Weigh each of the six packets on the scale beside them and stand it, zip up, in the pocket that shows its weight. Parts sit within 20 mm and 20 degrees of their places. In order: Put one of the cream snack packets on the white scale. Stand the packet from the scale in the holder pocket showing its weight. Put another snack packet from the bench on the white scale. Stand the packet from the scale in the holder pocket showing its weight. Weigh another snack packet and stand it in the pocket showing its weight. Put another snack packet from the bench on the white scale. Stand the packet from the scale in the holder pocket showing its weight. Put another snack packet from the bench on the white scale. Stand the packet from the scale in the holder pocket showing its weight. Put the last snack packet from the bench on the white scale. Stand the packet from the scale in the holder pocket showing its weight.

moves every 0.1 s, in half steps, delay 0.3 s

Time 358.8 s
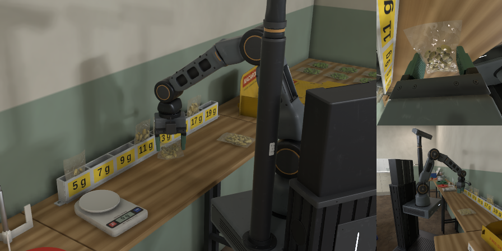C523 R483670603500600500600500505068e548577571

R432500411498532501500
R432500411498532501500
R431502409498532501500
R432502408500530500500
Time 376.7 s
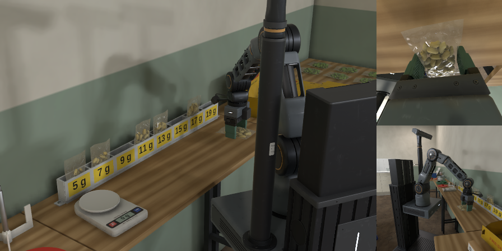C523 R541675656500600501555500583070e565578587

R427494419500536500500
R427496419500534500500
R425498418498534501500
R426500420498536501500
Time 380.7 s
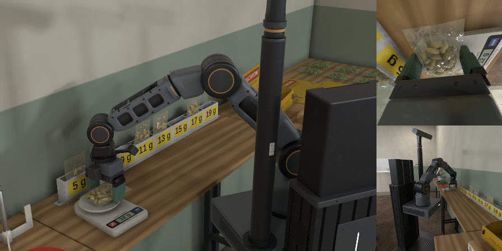C523 R444678549500600500582500443092e521593555

R501498502486502512500
R502498503475500517500
R501498504470500520500
R502498503469500521500
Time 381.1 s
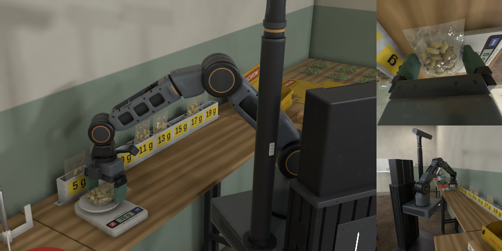C523 R444678549498600498582501443094e522593556

R502496503467500523500
R502496503467500523500
R501498502467500523500
R501498502467500523500
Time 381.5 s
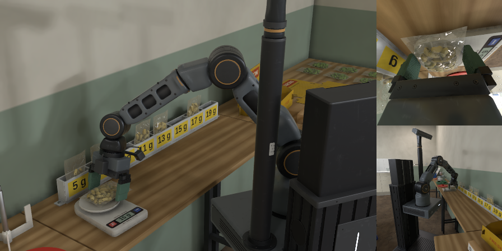C523 R445677550481595473582500443094e527588561

R502498503467500523500
R502498503467500523500
R502498503467500523500
R504498502467500523500
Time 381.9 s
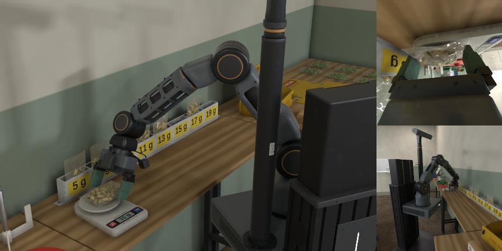C523 R445677550469583455582500443094e529587564

R503496505468500524500
R503496505468500524500
R503496505467500523500
R503498505470500520500
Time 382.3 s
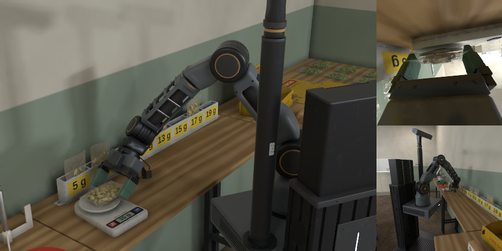C523 R446677551455561435582500443094e528588570

R502498506475500520500
R502500503482500512500
R501500502492500506500
hold
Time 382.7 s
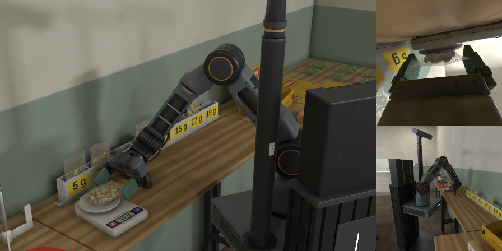C523 R446676552447538424582501443094e525592575

hold
hold
R500500500500500500474
hold
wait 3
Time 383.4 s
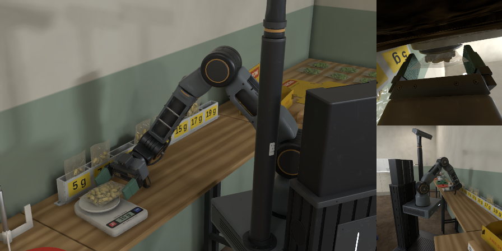C523 R447676552446534423582501443094e524593575

hold
hold
hold
R502496499505500497500
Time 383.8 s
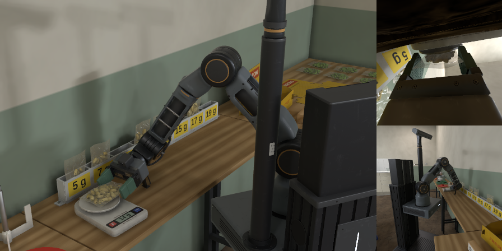C523 R447676552446534423582501443068e524593576

R502488499514500488500
R502480499524500481500
R500476500530500480500
R498474501533500477500
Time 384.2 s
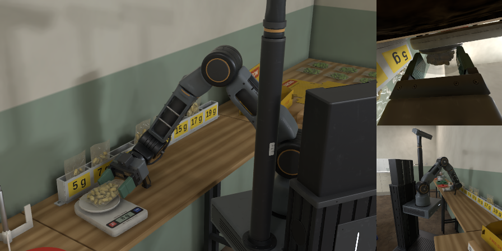C523 R447675552448540425582500443068e526591574

R499474498533500477500
R498474497533500477500
R495474493533500477500
R495476493532500476500
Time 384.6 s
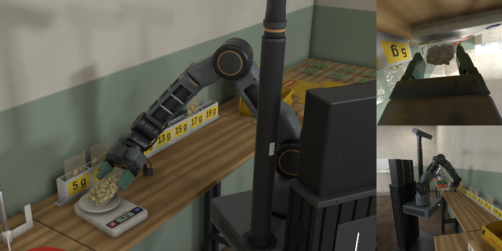C523 R447670552456563436582500443068e533585569

R494478492532500476500
R493480493533500477500
R493480490533500477500
R492482488535500476500
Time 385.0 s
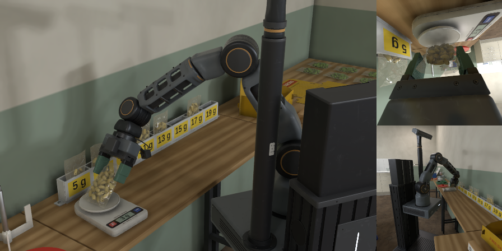C523 R446665551468583454582500443068e535583564

R491484487535498476500
R492484488533496477500
R493482490531494479500
R495478493531490479500
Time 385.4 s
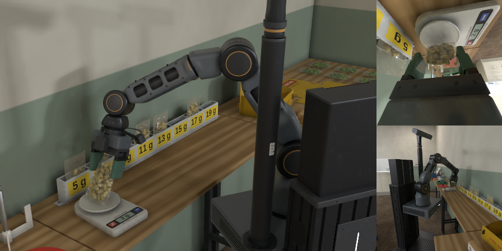C523 R444661548483596476582500443068e532585560

R497474495531484481500
R502470503528478484500
R506468513527474486500
R514470527525472487500
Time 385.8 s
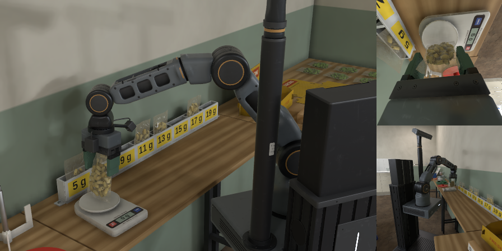C523 R443656547499600498586500450068e526589555

R524474542523468491500
R537480564518466495500
R549486585512466497500
R555492598508468497500
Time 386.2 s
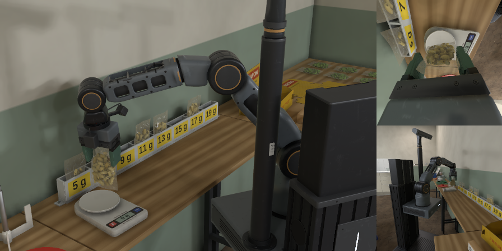C523 R445650552506598518595500469068e526589553

R556496600504470499500
R556498600504470499500
R556498600504470499500
R557498601504470499500
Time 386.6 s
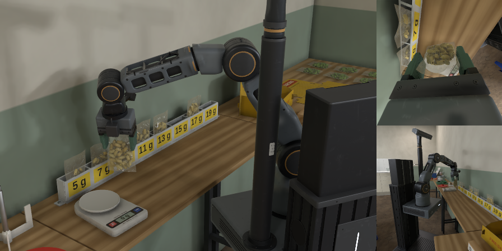C523 R456648571502597525600500492068e538581559

R556498600503470501500
R556498600503470501500
R556498600504470499500
R556498600506470501500
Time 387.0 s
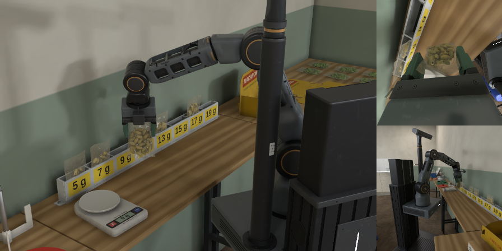C523 R467648590497596527599500512068e547577563

R555498601504470502500
R555498598504470502500
R555498598504470502500
R555498598503472501500
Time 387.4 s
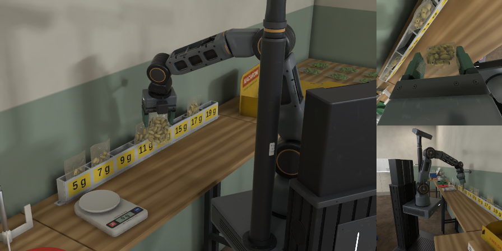C523 R480648614489595528593501536068e559574566

R555498601503472501500
R553498599504470502500
R553498602504468502500
R536498599504466502500
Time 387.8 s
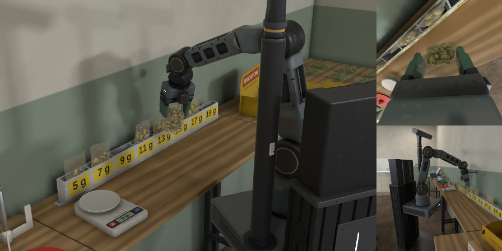C523 R491647635482595527584501555068e562574570

R512500596504464502500
R488500578503468501500
R472500555502474499500
R471500532500482500500
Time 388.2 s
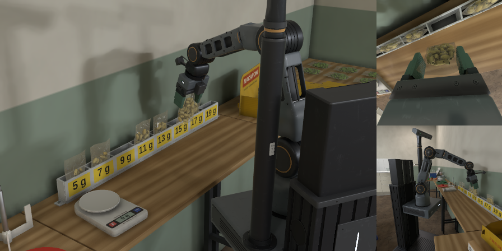C523 R499647656473594524568501574068e560576579

R484500511501492502500
hold
hold
R500500500
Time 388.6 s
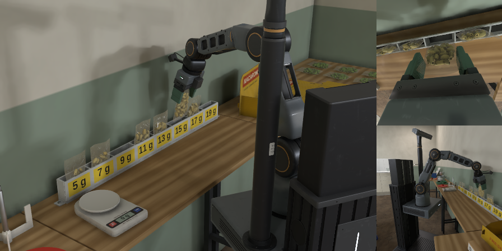C523 R494647664470593520557500582068e556579587

R495510503
R488524508501500502500
R485548510
R492570506
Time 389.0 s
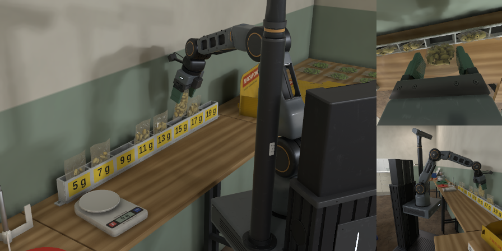C523 R494647664470593520557500582068e556579586

R498574501
R502558499
R502534499500500500518
R502514499
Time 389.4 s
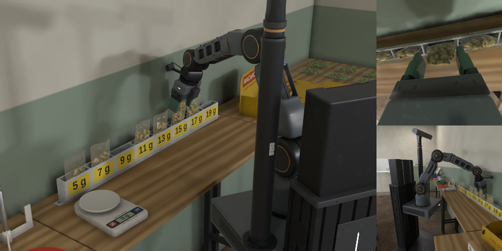C523 R492660665470593521557500582068e553582591

hold
R500500500
hold
hold
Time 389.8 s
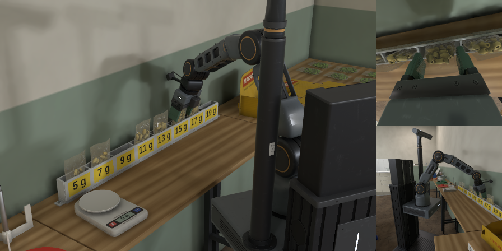C523 R492665665470593521557500582068e552583592

hold
hold
hold
hold
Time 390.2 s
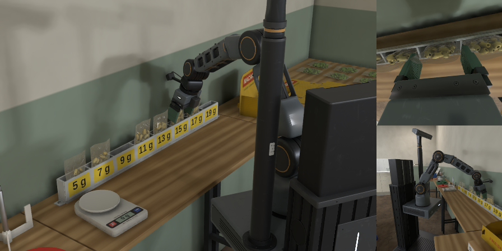C523 R492665665470593521557500582086e552583592

hold
R516490489499500498500
R533478477497500495500
R552466462494500492500
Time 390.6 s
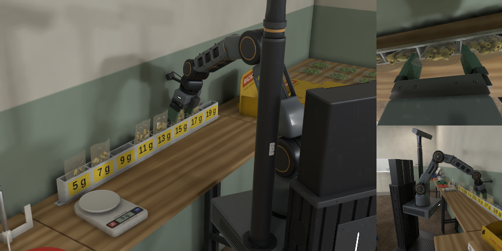C523 R492665665470593521557500582086e552583592

R562460455493500490508
R568456454493500490500
R563460457493500490500
R548470467494500492500
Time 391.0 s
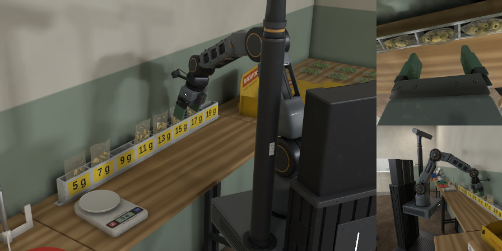C523 R502659658474595518557500582086e558578585

R535478476495500493500
R518488488
R507496495
hold
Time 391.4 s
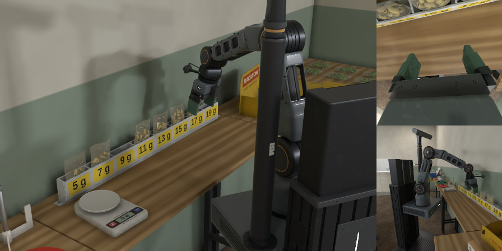C523 R513652651480597514557500582094e564574576

hold
hold
hold
hold
